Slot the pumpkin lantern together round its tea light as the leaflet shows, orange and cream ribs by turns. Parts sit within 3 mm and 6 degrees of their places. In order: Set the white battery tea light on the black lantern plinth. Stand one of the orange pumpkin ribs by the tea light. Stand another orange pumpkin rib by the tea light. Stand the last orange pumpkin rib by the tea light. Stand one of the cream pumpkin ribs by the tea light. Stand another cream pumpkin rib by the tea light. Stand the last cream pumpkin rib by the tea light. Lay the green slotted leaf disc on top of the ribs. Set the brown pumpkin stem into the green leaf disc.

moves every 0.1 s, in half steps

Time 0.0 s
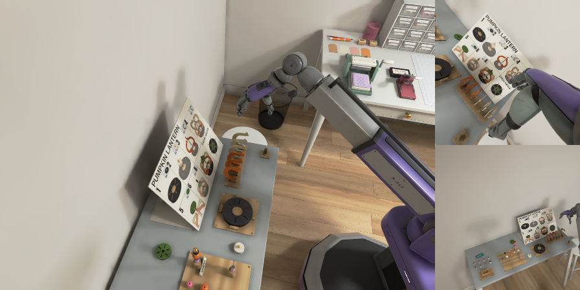C551 R536698448500600500400500493093t515490622i521603619m504605623r487605619l472601598e581658438

R502498499
R502496499
R502488499e500490500
R500476500e500476500
R500462500e497464499
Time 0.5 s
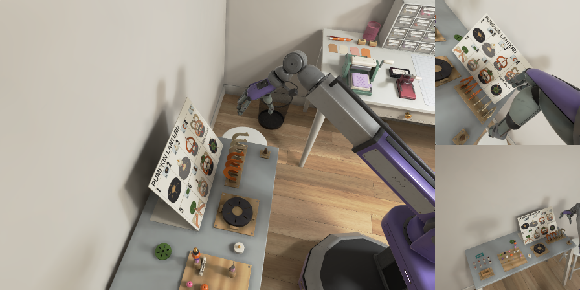C551 R536696448500600500400500493093t515490622i521603619m504605623r487605619l472601598e581656438

R502452499e500454500
R502442499e499444498
R502444499e500446500
R502446499e500448500
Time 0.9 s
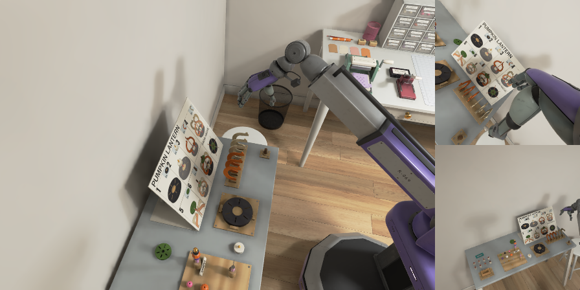C551 R536686448500600500400500493093t515490622i521603619m504605623r487605619l472601598e580646438

R502448499e500450500
R502448499e500450500
R500450500e497452499
R500450500e497452499
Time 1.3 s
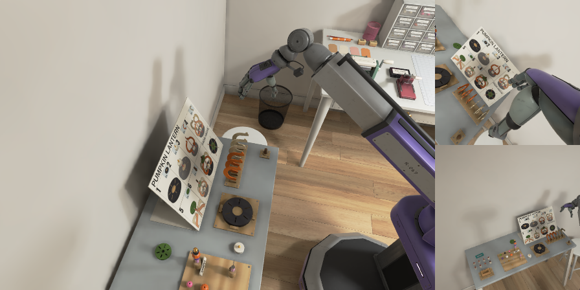C551 R536676448500600500400500493093t515490622i521603619m504605623r487605619l472601598e581636438

R501450497e500452500
R502452499e502452499
R502452499e500454500
R502450499e500452500
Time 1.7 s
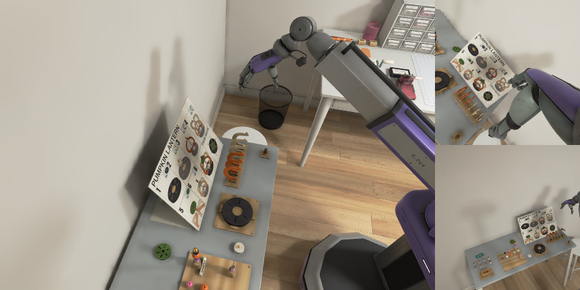C551 R536668448500600500400500493093t515490622i521603619m504605623r487605619l472601598e580627438

R502448499e500450500
R502448499e500450500
R502450499e500452500
R502452499e500454500
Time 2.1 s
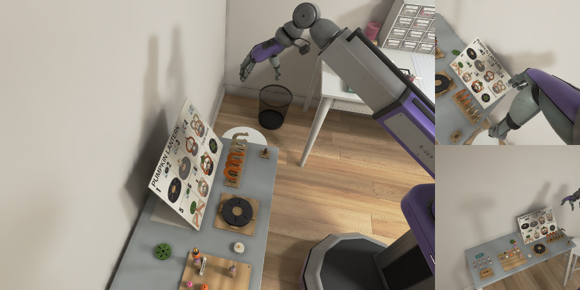C551 R536658448500600500400500493093t515490622i521603619m504605623r487605619l472601598e581617438

R502454499e500456500
R500462500e497462499
R500472500
Re500486500
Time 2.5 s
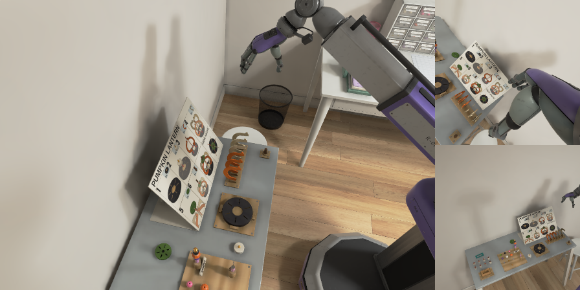C551 R536649448500600500400500493093t515490622i521603619m504605623r487605619l472601598e580609438

hold
hold
hold
hold
Ri501500500r500496501
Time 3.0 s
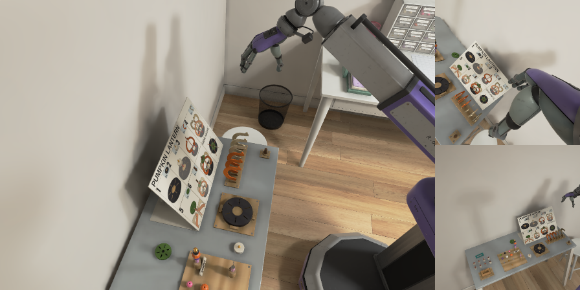C551 R536649448500600500400500493093t515490622i521603619m504605623r487605620l472601598e580609438

Rm501500500r500473503l501488505
Ri502500500m502500500r501446490l504462505
Rm502500500r503439468l508441489
Rr504456457l509447470
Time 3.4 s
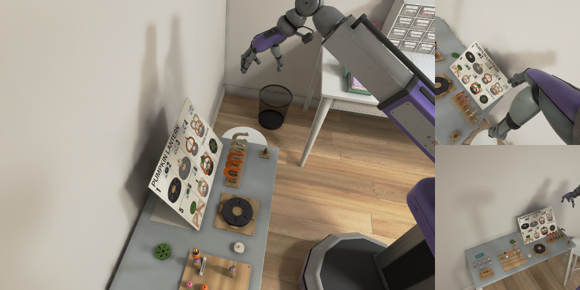C551 R536649448500600500400500493093t515490622i523603619m506605623r489543602l476551599e580609438

Rr502480472l506470471
Rr501495490l503491484
Rr500499497l502498495
R498508492500498500500t500503500i500498501m500497500r500499495l502499495
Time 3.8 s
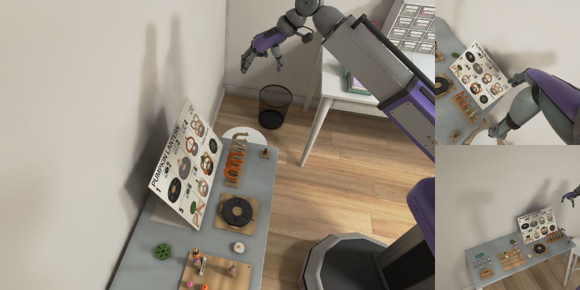C551 R536649448500600500400500493093t515490622i523603619m506605623r491532582l481533575e580609438

R487534480500492500500t500506500i500495502m500494500r500499495
R476560468500482500500t500509500i500492502m500491500
R467576462500472500500t500510500i500490503m500490500
R463582459500466500500t500511500i500491502m500489500
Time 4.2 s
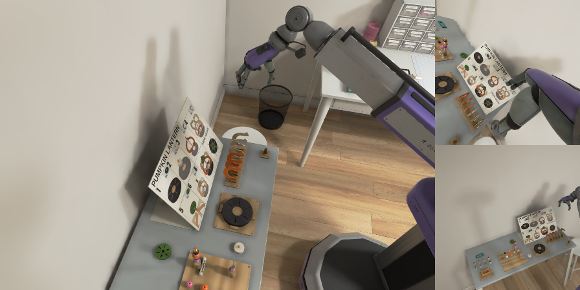C551 R530661441500600500402500479078t515501622i523594622m506594623r491531578l481532571e576618436

R462586458500464500500t500511500i500493502m500489500
R462590458500464500500t500510500i500492501m500495500
R460592459499466503500t500501500m500495500
R460592459499466503500t500499500m500496500
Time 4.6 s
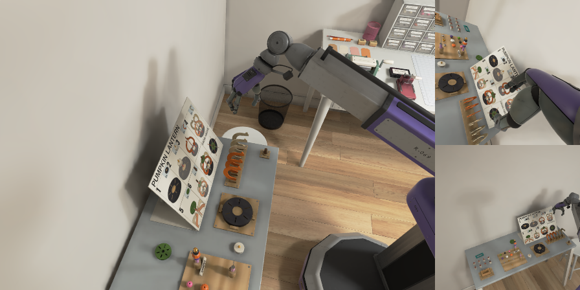C551 R522680433500600500410500456061t515509622i523585623m506585623r491531578l481532571e567633434

R461594460500466500500t500499500i500498500
R462594462500466500500t500503500
R464598468500466500500t500502500i500501500m500498500
R466598472498464501500t500512499i500496500m500494499r500499497l501500498
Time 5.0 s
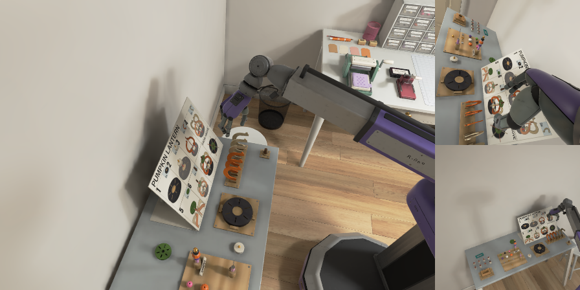C551 R515699426500600500423500436057t515511622i523584623m506582623r491531578l481532571e556649433

R471602476500462500500t500502500i501500500m500501500r500500499l501500500
R478600480500464500500t500505500i500499500m500499500l501500500
R486594485500466500500t500496500i500501499m500503500r500500501
R492576491498474501500i500501500
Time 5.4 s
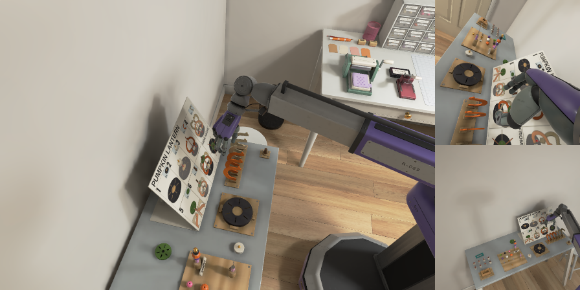C551 R511719423500600500441500420052t515515622i523582623m506582623r491531578l481532570e546666434

R498544497501484502500
hold
R503498501500500500500
hold
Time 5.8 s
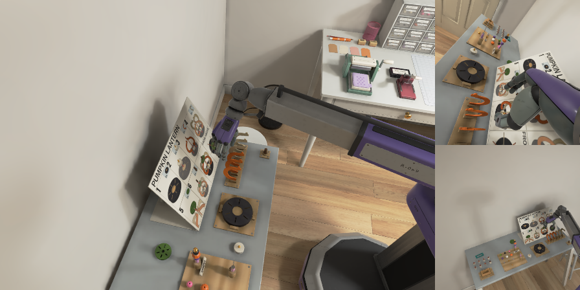C551 R510722422500600500444500417055t515513622i524583623m506583623r491531578l481532570e544672434

R502498499i500502500m500499500
R505508478t500501500i500498500m500498500
R508522453500504500500i500498500
R513532433500514500500
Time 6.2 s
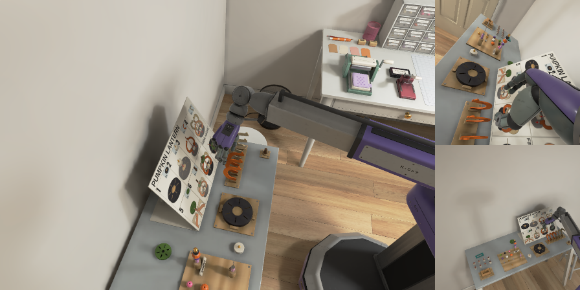C551 R511724419500600500443500418054t515513622i524582623m506581623r491531578l481532570e545673431

R512534424500528500500t500501500i500499499
R514536416500536500500t500505500i500501500m500497500r500500499
R514540409501538502500t500499500m501500500r500500499
R517544402501538502500t500499500i500499500m500501500r500500499
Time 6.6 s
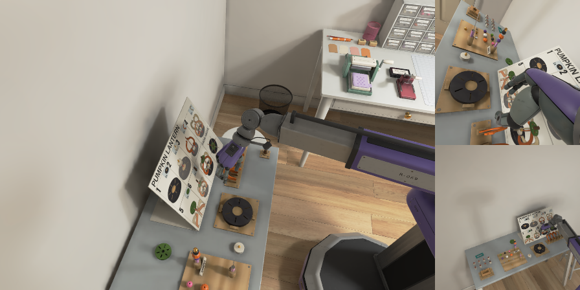C551 R514733400500600500425500434052t515515622i524583623m506580623r491531578l482532570e553680413

R516540401501536502500r500500501
R517540398500536500500r500500501
R515538399498536501500r500500499
R516540396498536501500r500500499
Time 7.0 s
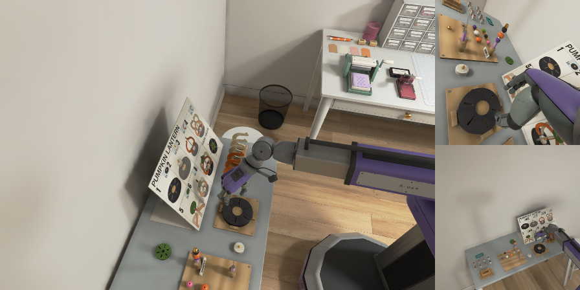C551 R517742380500600500411500455052t515514622i524581623m506581623r491531578l482532570e562687392

R516538396501536502500
R515536399501536502500
R513532403500536500500
R513530410498538501500
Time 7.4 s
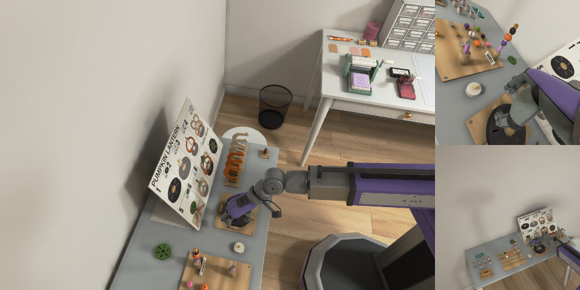C551 R519749361500600500402500478052t515514622i524581623m506581623r491531578l482532570e569693369

R512526417498538501500
R512522424500530500500
R508518434500518500500
R507514454500510500500
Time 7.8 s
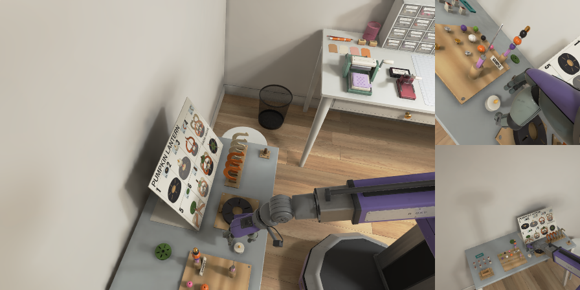C551 R521754346500600500400500496052t515514622i524581623m506581623r491531578l482532570e573696352

hold
hold
hold
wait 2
R501496502
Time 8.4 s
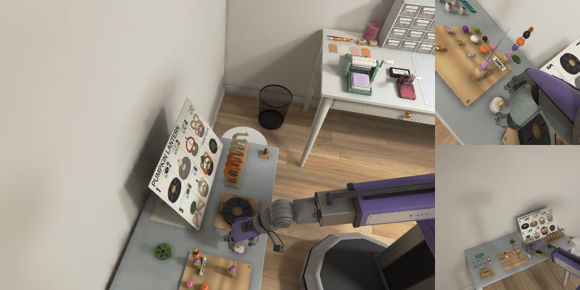C551 R521754345500600500400500497052t515514622i524581623m506581623r491531578l482532570e573697350

hold
hold
hold
R499516503
R499532503
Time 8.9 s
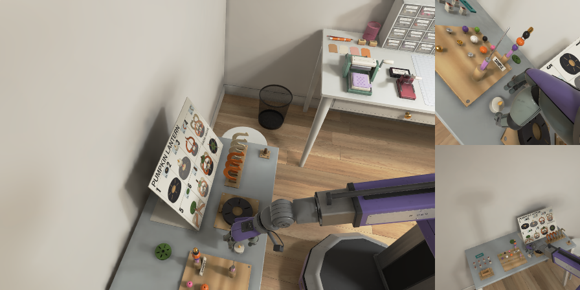C551 R521754345500600500400500497052t515514622i524581623m506581623r491531578l482532570e573698350

R499540503
R501536502
R501526502
R501514502
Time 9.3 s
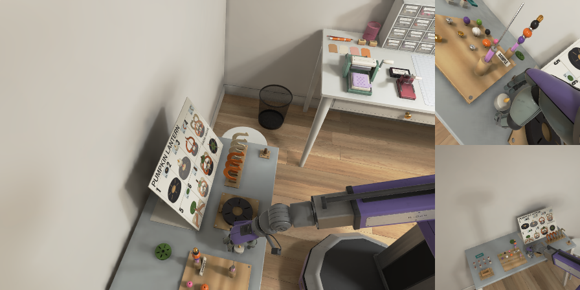C551 R521762345500600500400500497052t515514622i524581623m506581623r491531578l482532570e573704350

hold
R501500502
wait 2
Rt500503500i500496500m500497500
R502498499t500506500i500493500m500493500
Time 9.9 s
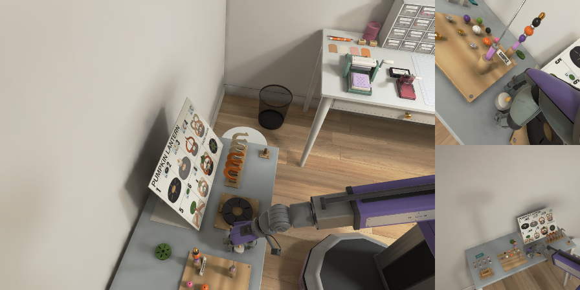C551 R521763346500600500400500497052t515514622i524581623m506581623r491531578l482532570e573705350

Rt500509500i500495500m500490500
Rt500509500i500495500m500496500
Ri500495500m500496500
Rt500499500i500497500
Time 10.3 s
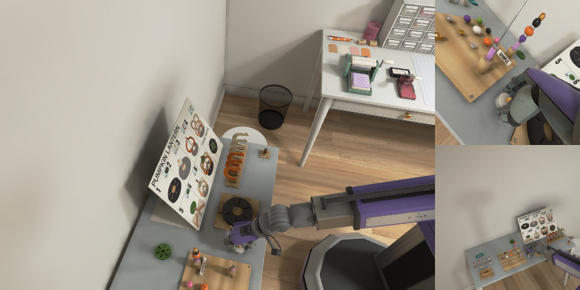C551 R521763345500600500400500497035t515523622i524573623m506573623r491531578l482532570e573705350

Rt501515495i499488498m500487497r500499496l501500498
Rt503528489i498482496m500481494l502499496
Rr500499496
Rt502524491i498486497m499485495r500499496l502499496
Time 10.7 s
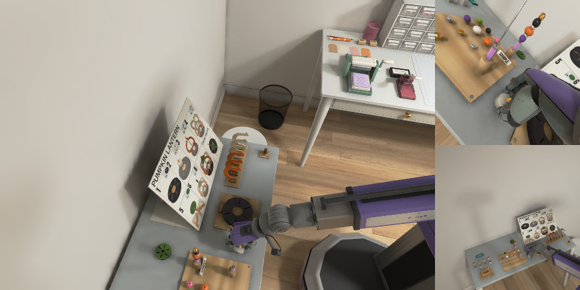C551 R521763345500600500400500497028t516525621i524568623m506568623r492530575l483531567e573705350

Rt501519494i499489498m499488496r500499496l501499496
Rt500514496i499492499m500490497r500499496l501499496
Rt500509497i499495499m500493498r500499496l501500496
R501498502t500505499i499497500m500495499r500499496l501500497
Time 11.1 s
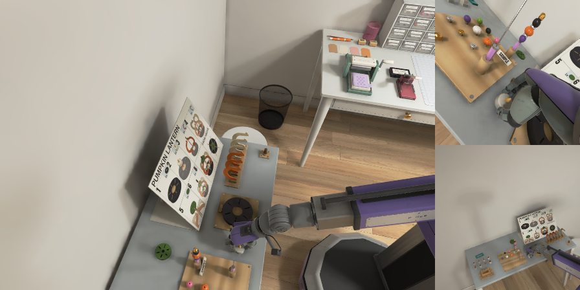C551 R521763345500600500400500497029t515524621i524567623m506568623r492529571l483530562e573705350

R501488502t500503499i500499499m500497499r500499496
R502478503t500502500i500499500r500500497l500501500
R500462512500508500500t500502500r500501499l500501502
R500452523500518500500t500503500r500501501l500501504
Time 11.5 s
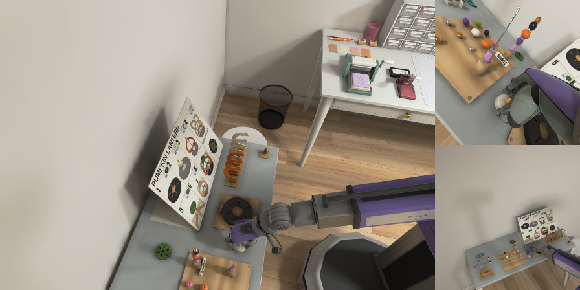C551 R521759346500600500400500499031t515522622i524568623m506568623r492529568l483531560e573702350

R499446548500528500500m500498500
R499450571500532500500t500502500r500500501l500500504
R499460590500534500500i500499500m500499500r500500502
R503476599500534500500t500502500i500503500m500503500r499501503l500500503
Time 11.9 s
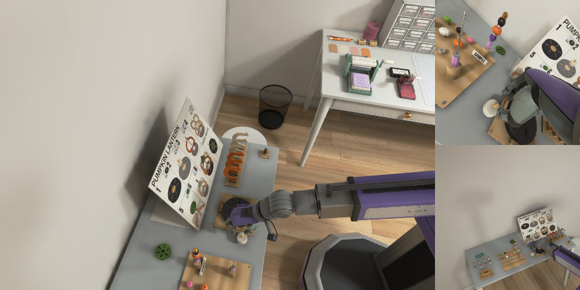C551 R521750358500600500402500519028t515524622i524567623m506567623r492530571l483531563e573694355

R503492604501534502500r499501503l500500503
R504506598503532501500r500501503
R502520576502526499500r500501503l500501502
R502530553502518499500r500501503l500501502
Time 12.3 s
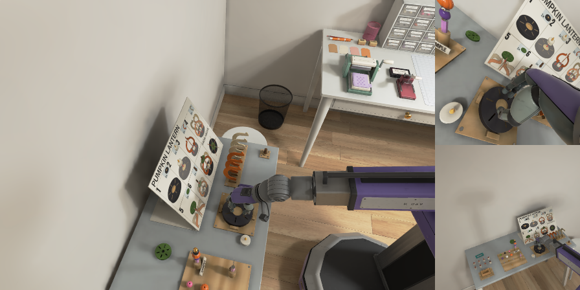C551 R521749375500600500407500538030t515525622i524570623m506570623r492531575l482531566e572694366

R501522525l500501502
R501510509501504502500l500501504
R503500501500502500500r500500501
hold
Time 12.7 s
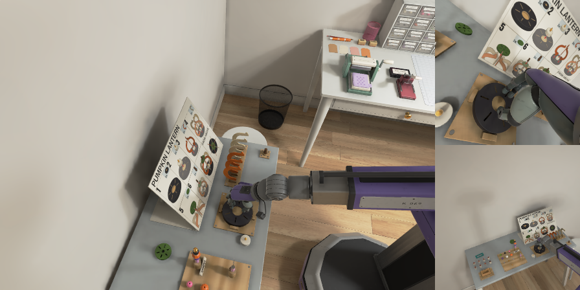C551 R521753380500600500410500543030t515525622i524570623m506570623r491532578l482532570e572697367

hold
hold
R508494479500488500500t500497500i500503500m500504500
R515488456500476500500t500493500i500507500m500507500
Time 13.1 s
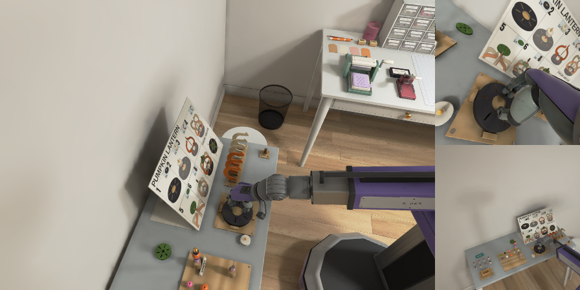C551 R521753379500600500410500543030t515525622i524570623m506570623r491532579l482532570e572696367

R522486432500470500500t500490500i500509500m500510500
R525488419500468500500t500492500i500508500
R522498414500468500500t500495500
R517508414500466500500
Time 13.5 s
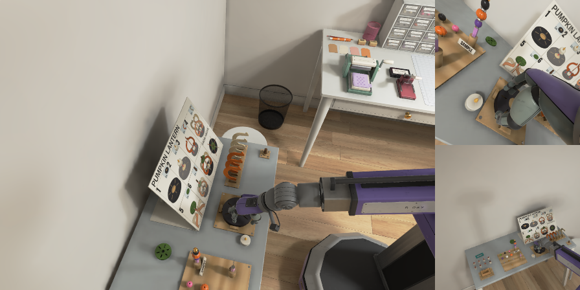C551 R526751364500600501402500521050t515515622i524580623m506580623r491532579l482532570e578695359

R511516430498466501500m500501500
R507520451498470501500
R504514472498480501500
hold
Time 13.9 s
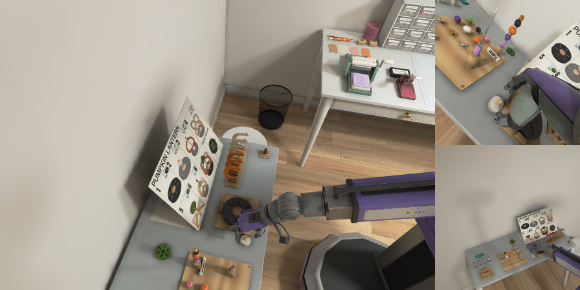C551 R527754353500600501400500503052t515514622i524581623m506581623r491532579l482532570e580698354

hold
hold
R499516503499500498500
R497532502498500497500
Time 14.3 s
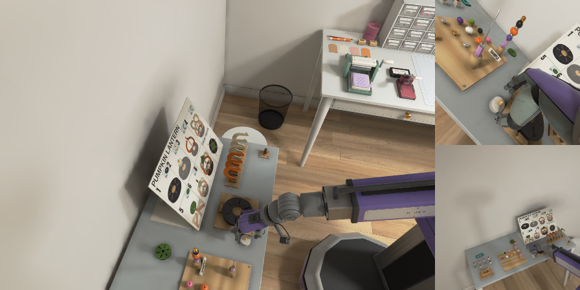C551 R527756352500600501400500501052t515514622i524581623m506581623r491532579l482532570e579698355

R497538502
R498532501
R501522502
R501514502
